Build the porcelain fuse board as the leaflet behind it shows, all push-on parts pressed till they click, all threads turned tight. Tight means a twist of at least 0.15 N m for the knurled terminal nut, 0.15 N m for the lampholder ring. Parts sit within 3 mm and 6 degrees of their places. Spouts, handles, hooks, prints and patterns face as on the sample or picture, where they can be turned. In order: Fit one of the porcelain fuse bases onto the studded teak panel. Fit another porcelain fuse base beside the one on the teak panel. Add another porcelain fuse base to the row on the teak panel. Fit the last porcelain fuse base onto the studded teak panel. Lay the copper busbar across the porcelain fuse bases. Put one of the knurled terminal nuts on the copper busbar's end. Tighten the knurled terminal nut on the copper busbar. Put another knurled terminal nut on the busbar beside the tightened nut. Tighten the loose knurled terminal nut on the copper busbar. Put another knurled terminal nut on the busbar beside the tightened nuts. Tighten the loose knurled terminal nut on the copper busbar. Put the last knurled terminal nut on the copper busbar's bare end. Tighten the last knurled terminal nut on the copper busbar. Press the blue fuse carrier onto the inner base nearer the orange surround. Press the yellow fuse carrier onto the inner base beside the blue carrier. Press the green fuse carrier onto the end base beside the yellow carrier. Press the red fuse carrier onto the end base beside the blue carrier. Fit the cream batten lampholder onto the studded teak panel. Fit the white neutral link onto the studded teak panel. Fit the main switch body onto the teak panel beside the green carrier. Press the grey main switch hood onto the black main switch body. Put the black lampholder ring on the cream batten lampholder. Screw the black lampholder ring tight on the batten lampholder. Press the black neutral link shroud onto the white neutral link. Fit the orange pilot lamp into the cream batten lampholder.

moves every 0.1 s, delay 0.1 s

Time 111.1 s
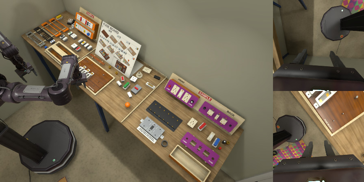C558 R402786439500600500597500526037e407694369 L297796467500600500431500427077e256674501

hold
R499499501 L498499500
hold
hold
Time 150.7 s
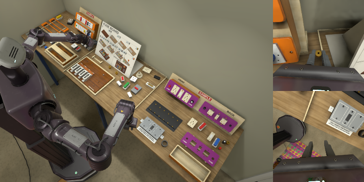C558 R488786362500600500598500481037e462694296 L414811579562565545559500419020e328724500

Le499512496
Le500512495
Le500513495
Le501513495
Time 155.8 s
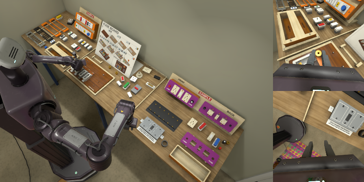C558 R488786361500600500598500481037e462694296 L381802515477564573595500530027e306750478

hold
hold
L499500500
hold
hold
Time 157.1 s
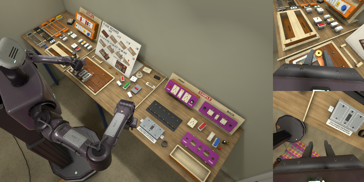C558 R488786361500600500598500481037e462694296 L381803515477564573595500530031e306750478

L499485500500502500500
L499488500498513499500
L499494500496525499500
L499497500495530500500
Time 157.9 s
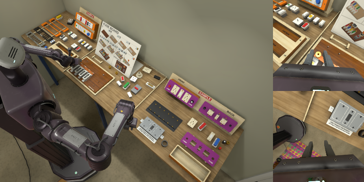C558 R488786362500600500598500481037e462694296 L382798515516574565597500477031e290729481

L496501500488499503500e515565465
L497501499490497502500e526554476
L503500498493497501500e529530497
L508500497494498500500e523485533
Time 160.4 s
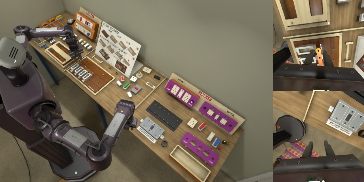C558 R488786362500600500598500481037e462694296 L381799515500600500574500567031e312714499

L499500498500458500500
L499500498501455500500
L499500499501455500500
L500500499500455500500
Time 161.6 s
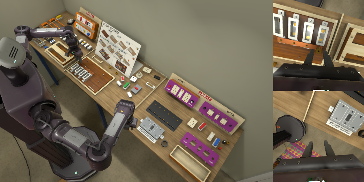C558 R488786362500600500598500481037e462693296 L381800515500600500410500543031e312715499

L499513499500490500469
L499510499500497500500
hold
hold
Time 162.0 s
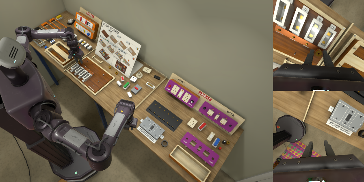C558 R488786362500600500598500481037e462693296 L381804515500600500404500529023e312716499

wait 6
L500499499
hold
hold
L500500499500507500500
L500501499500518500500
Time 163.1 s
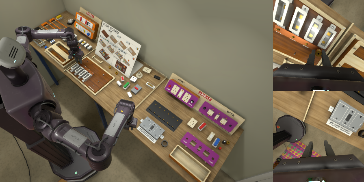C558 R488786362500600500598500481037e462693296 L381804515499600500406500533021e312716499

L500501499500534500500
L500501499500547500500
L500501499500553500500
L500501499500555500500
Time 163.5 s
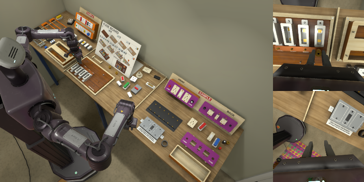C558 R488786362500600500598500481037e462693296 L381804515499600500443500582021e313716499

L501501498500556500500
L501501498500555500500e503496502
L501501498500555500500
L501501498500556500500
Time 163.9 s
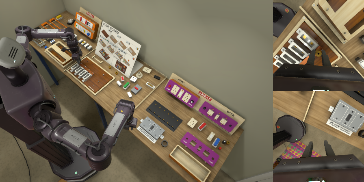C558 R487786362500600500598500481037e462694296 L381804515499600500522500598021e313714499

L501501498500556499500
L501501498500555499500
L501501498500555500500
L501501498500555500500
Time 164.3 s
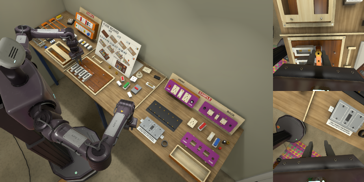C558 R488786362500600500598500481037e462694296 L381804515500600501587500550021e313714499

L501501498500555500500
L500501497499556500500
L500501497499556500500
L500501497500555500500
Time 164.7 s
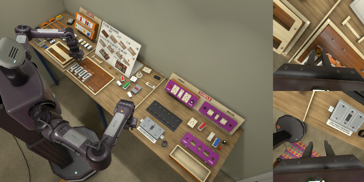C558 R488786362500600500598500481037e462694296 L381804515500600500595500470021e313713499

L500501497500555500500
L500501497500556500500
L500501498500556500500
L500501498500555500500
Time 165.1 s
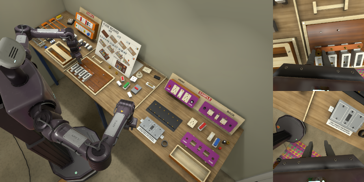C558 R488786362500600500598500481037e462694296 L381804515500600500543500410021e313713499

L500501498500555500500
L500501498500555500500e504496502
L500501498500556500500
L500500498500556500500
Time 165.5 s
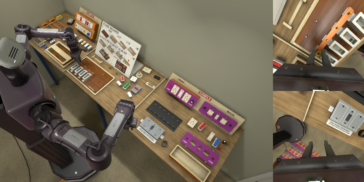C558 R488786362500600500598500481037e462694296 L381804515500600500462500407021e313712500

L500500498500555500500
L500500498500551500510
L500500498500532500508
L500500499500512500500
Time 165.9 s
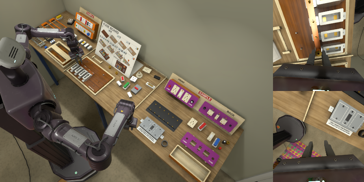C558 R488786362500600500598500481037e462694296 L381804515500600500412500452021e313711500

hold
hold
L499500499
hold
hold
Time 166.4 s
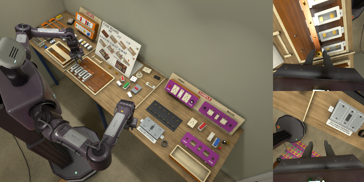C558 R488786361500600500598500481037e462694296 L381804515500600499411500454029e313712500

hold
hold
L499500499
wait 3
L499499499500475500500
L499499499500450500500
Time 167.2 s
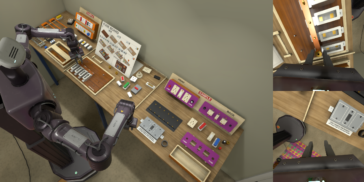C558 R488786362500600500598500481037e462694296 L381804515500600499411500454029e313712500

L499500499500441500500
L499500500500441500500
L499499500500441500500
L500499499500441500500
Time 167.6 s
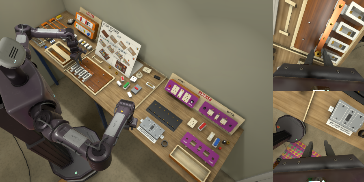C558 R488786362500600500598500481037e462694296 L381804515500600499484499401029e313713499

L499499499500440500500
L499499499500440500500
L499500499500441500500
L500499499500441500500
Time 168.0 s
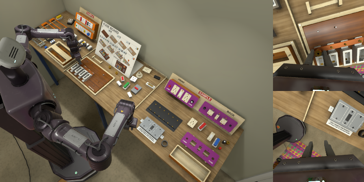C558 R488786362500600500598500481037e462694296 L381804515501600500567499426029e312713499

L499499499500441501500e503501501
L499499499500440501500
L500499500500440500500
L499500499500441500500
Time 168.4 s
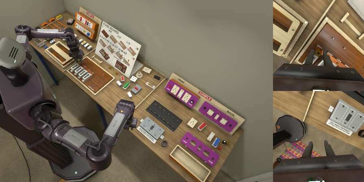C558 R488786362500600500598500481037e462694296 L381804514500600500600500507029e313714499

L499500499500441500500
L499499499500440500500
L499499500500441500500
L500499499500441500500
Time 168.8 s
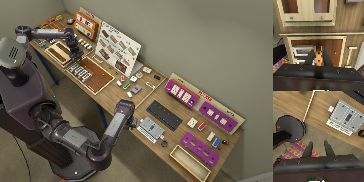C558 R488786362500600500598500481037e462694296 L381804514500600500566500575029e312715499

L499500499500440500500e503500501
L499499500500440500500
L499499500500441500500
L499500499500441500471
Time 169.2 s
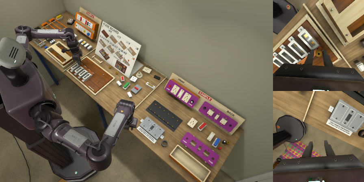C558 R488786362500600500598500481037e462694296 L381804515500600500471500596029e312715499

L499500499500441500500
L499499499500445500500
L499499499500465500500
hold
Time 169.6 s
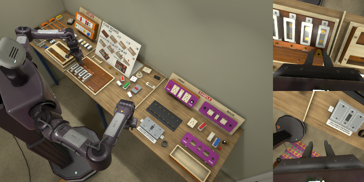C558 R488786362500600500598500481037e462694296 L381804515500600500410500544026e312716499

hold
L500499499500500500500
hold
hold
L500499499500523500500
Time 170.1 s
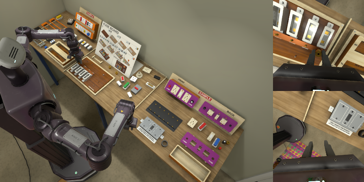C558 R488786362500600500598500481037e462694296 L381804515500600500408500540020e312716499

L500499499500546500500
L500499499500555500500
L500499499500555500500
L500499499500555500500
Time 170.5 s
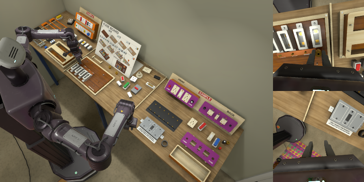C558 R488786362500600500598500481037e462694296 L381804515500600500461500592020e312716499

L500499499500555500500
L500499498500555500500e504496502
L500499498500555500500
L500499498500555500500
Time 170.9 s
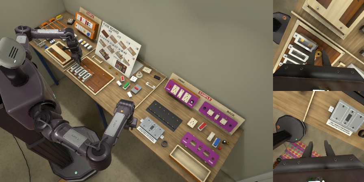C558 R488786362500600500598500481037e462694296 L381804515500600500541500591020e313714499

L500499498500555500500
L500499498500555500500
L500499498500555500500
L500499498500555500500
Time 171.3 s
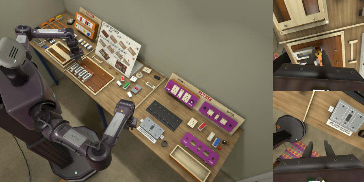C558 R488786362500600500598500481037e462694296 L381804515500600500595500532020e313714499

L500499498500555500500
L500499498500555500500
L500499498500555500500
L500499498500555500500
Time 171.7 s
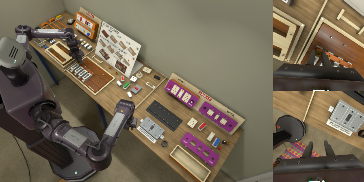C558 R488786362500600500598500481037e462694296 L381805515500600500587500451020e313714499

L499499498500555500500
L499499498500555500500
L499499498500555500500
L499499498500555500500
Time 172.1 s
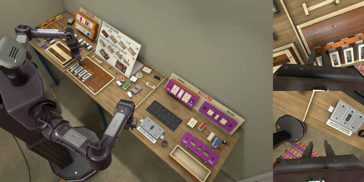C558 R488786362500600500598500481037e462694296 L381805515500600500523500403020e313713499

L499499498500555500500e504496502
L499499498500555500500
L499499498500555500500
L499499498500555500500
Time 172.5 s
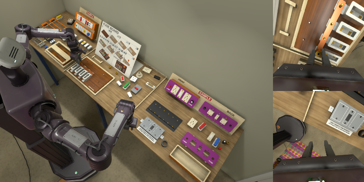C558 R488786362500600500598500481037e462694296 L381805515500600500444500417020e313712500

L499499499500551500510
L499499499500532500508
hold
hold
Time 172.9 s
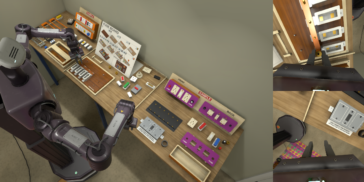C558 R488786362500600500598500481037e462694296 L381805515500600500411500454020e313712500

hold
hold
hold
hold
L500499499500475500500
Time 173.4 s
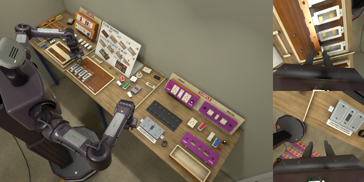C558 R488786362500600500598500481037e462694296 L381805515500600500412500453028e313712500

L500499499500450500500
L499499499500442500500
L499499499500441500500
L499499499500441500500
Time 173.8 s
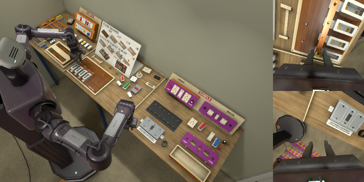C558 R488786362500600500598500481037e462694296 L381804514500600499473499404028e313713500

L499499500500441500500
L499500499500441500500
L499500499501440500500
L499499499500440500500
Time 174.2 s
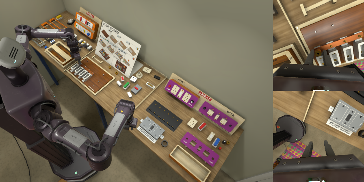C558 R488786362500600500598500481037e462694296 L381805514500600500558500419028e313713499

L500499500500441500500e503500501
L499500499500441500500
L500499499500440500500
L499499499500440500500
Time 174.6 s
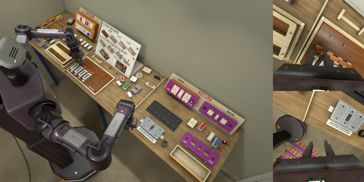C558 R488786362500600500598500481037e462694296 L381804515500600500600500495028e312713499

L499499499500441500500
L499499499500441500500
L499500499500441500500
L499500500500441500500
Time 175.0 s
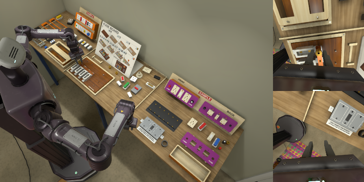C558 R488786362500600500598500481037e462694296 L381804514500600500574500567028e312714499

L499499500500441500500
L500499499500440500500e504501501
L500499499500440500500
L499499500500441500500
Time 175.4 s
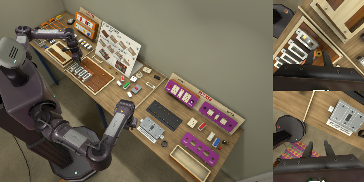C558 R488786362500600500598500481037e462693296 L381804515500600500482500598028e313715499

L498500499500441500472
L499499499500441500500
L499499499500445500500
L500499499500465499500
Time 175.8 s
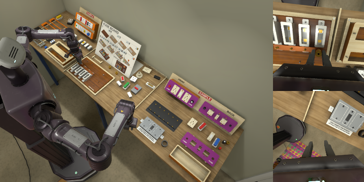C558 R488786362500600500598500481037e462693296 L381804515499600500414499550020e313716499

L500499499500487499500
hold
hold
hold
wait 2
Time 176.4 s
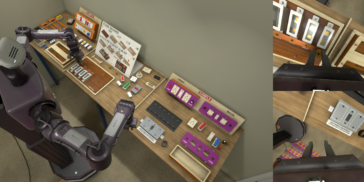C558 R488786362500600500598500481037e462693296 L381804515500600500408499540020e312716499

hold
hold
L501499499
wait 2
L501499499500523500500
L501499499500547500500
L501499499500555500500
L501499499500555500500
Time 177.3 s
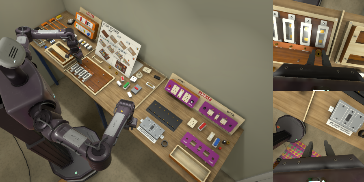C558 R488786362500600500598500481037e462693296 L381804515499600500434499575020e313716499

L501499499500556500500
L501499499500556499500e503495502
L501499498500556499500
L501499498500555500500
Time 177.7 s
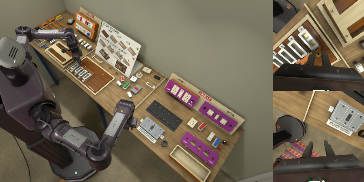C558 R488786362500600500598500481037e462694296 L381805515500600500511500599020e313714499

L501499498500555500500
L501499498500556500500
L501499498499556500500
L501499498499556500500
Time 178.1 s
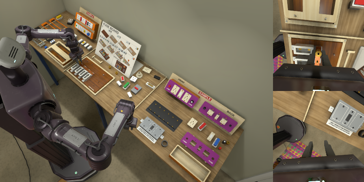C558 R488786362500600500598500481037e462694296 L381805515500600501580500559020e313714499

L501498498500556500500
L501498498500556499500
L501498498500555499500
L500498498500555500500
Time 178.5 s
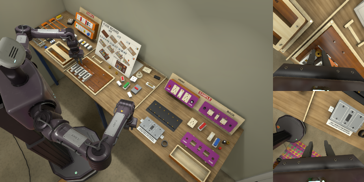C558 R488786362500600500598500481037e462694296 L381805515500600500598500480020e313714499

L500498498500555500500
L500498498500555500500
L500498498500555500500
L500498498500555500500
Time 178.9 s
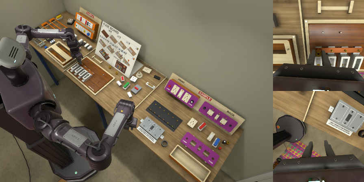C558 R488786362500600500598500481037e462694296 L381805515500600500552500414020e313713499

L500498498500555500500e504496502
L500498498500555500500
L500498498500555500500
L500498498500555500500
